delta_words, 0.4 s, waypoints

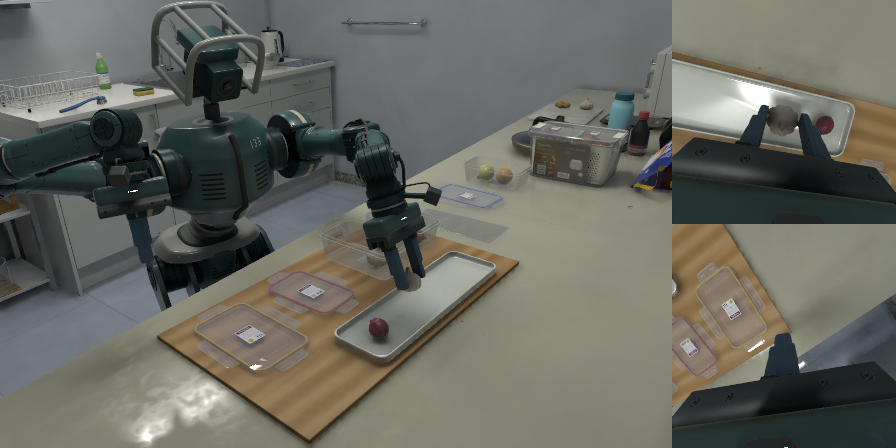R -327 398 793, 14 95 -27, -88 0 -47, 0. L 114 477 833, 27 93 -25, -65 -1 -76, 43. Base. Camera 569, -1 41 91, 100 4 0

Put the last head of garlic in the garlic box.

R right 0 L left 24 up 27 away 70 tipaway 2 cw 1 tipleft 2 close 4 B500500500
